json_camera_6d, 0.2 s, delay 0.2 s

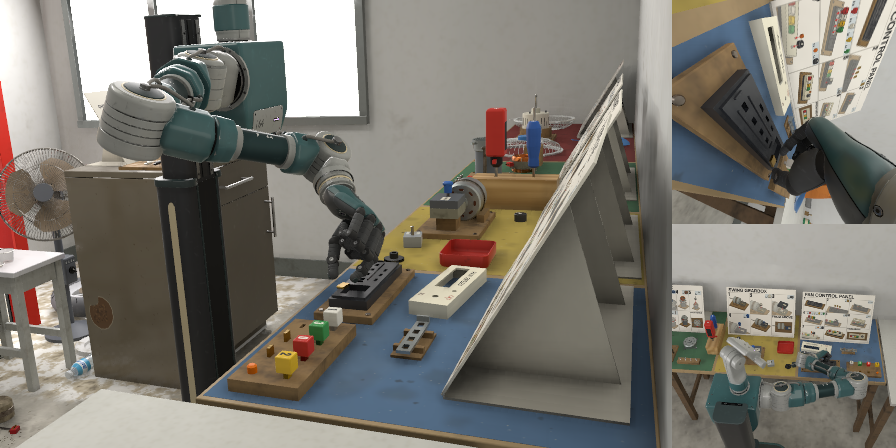R 14 73 1069, -32 86 -41, 86 8 -51, 11, tips 15 28 124, 15 65 126, 6 43 74, -9 40 66, -21 39 59. Camera 383, -6 -97 -24
{"arm": {"position": [0.014, 0.073, 1.069], "rotation": [0.405, 0.513, 0.757, 0.856, 0.079, -0.511], "gripper": 0.011, "thumb": [0.015, 0.028, 0.124], "index": [0.015, 0.065, 0.126], "middle": [0.006, 0.043, 0.074], "ring": [-0.009, 0.040, 0.066], "little": [-0.021, 0.039, 0.059]}}

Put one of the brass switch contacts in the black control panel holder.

{"arm": {"position": [0.015, 0.083, 1.069], "rotation": [0.414, 0.506, 0.756, 0.851, 0.078, -0.519], "gripper": 0.011, "thumb": [0.014, 0.029, 0.124], "index": [0.015, 0.065, 0.126], "middle": [0.006, 0.043, 0.074], "ring": [-0.009, 0.040, 0.066], "little": [-0.021, 0.039, 0.060]}}
